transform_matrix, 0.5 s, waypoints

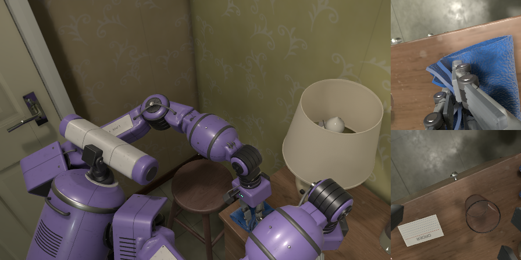R 333 -590 1004, -3 4 -100, 77 63 0, 128. L 432 -393 836, -5 -23 -97, 25 94 -24, 6. Camera -132 -687 1947, 50 46 -74, 62 -78 -7
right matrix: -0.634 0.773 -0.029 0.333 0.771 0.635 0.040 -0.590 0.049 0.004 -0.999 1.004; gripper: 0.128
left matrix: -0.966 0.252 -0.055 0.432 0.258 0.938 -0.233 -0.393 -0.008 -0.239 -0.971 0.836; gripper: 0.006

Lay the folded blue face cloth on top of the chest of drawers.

right matrix: -0.634 0.772 -0.029 0.333 0.771 0.635 0.041 -0.590 0.050 0.004 -0.999 1.004
left matrix: -0.966 0.251 -0.061 0.427 0.259 0.937 -0.235 -0.409 -0.002 -0.242 -0.970 0.839; gripper: 0.054
